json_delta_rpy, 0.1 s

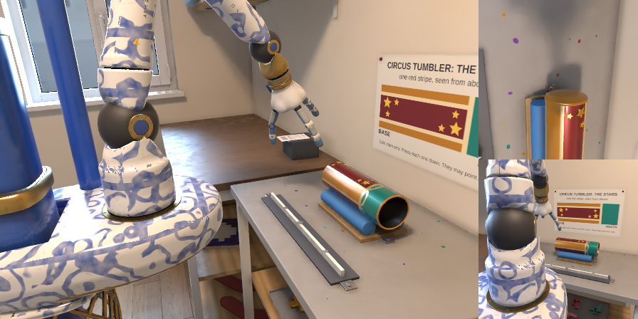R 487 141 202, 44 16 -89, 82 -48 32, 142, tips 0 -82 146, 71 41 147, -71 41 147. Base. Camera 104 -671 429, 23 92 -32, 96 -26 -6

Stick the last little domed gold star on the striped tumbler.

{}
